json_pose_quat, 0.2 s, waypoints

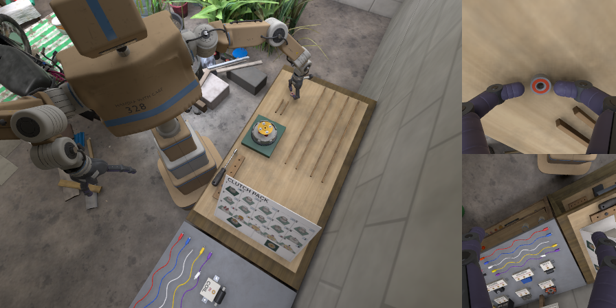R 340 -227 1274, 0 0 -100, 0 100 0, 126, tips 0 -74 146, 0 74 147. L 139 726 857, 0 -1 -100, 96 -26 0, 31, tips 0 24 130, 0 -24 131. Base. Camera 715 34 1961, -35 16 -92, 49 87 -4
{"right": {"position": [0.340, -0.227, 1.274], "rotation": [0.000, 0.000, -1.000, 0.000], "gripper": 0.126, "thumb": [0.000, -0.074, 0.146], "index": [0.000, 0.074, 0.147]}, "left": {"position": [0.139, 0.726, 0.857], "rotation": [0.002, 0.795, 0.607, -0.003], "gripper": 0.031, "thumb": [0.000, 0.024, 0.130], "index": [0.000, -0.024, 0.131]}, "base": [0.000, 0.000, 0.000]}

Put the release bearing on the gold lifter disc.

{"left": {"position": [0.139, 0.725, 0.856], "rotation": [0.001, 0.795, 0.607, -0.002]}}
